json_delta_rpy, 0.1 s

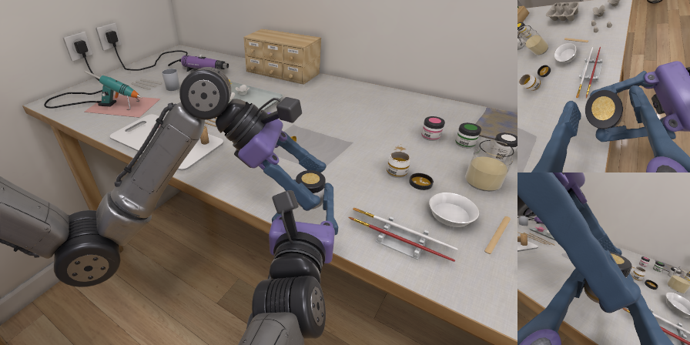R 583 298 112, 38 93 0, 93 -38 0, 38. L 583 294 139, 68 -29 -68, -39 -92 0, 70. Camera 453 -128 490, 9 79 -60, 99 -15 -5

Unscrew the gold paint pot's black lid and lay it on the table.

{"right": {"grip": 0.28}, "left": {"position": {"x": -0.1, "y": -0.3, "z": 6.2}, "rotation": {"roll": 1.5, "pitch": 2.9, "yaw": -6.5}}}
